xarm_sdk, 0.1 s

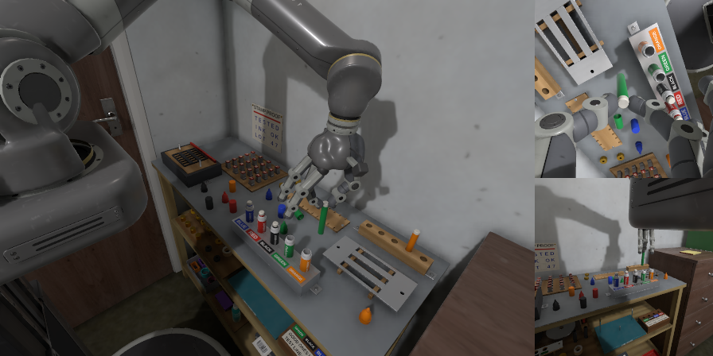R 503 -173 209, -3 2 -100, -85 53 4, 8, tips 0 -18 175, 30 95 176, 0 14 178, -30 95 176. Base. Camera 80 -430 584, 57 61 -55, 74 -67 2
arm.set_servo_cartesian([502.9, -173.0, 209.3, 177.8, 0.1, -122.2])
arm.set_gripper_position(47)
arm.move_thumb(0.0, -18.0, 175.1)
arm.move_index(30.3, 94.6, 175.8)
arm.move_middle(0.0, 13.7, 177.5)
arm.move_ring(-30.3, 94.8, 176.1)
base.move(0.0, 0.0, 0.0)

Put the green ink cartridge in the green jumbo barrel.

arm.set_servo_cartesian([465.3, -149.9, 214.0, 177.3, -0.1, -122.2])
arm.set_gripper_position(0)
arm.move_thumb(0.0, -3.7, 169.4)
arm.move_index(30.3, 94.7, 175.7)
arm.move_middle(0.0, -8.9, 166.9)
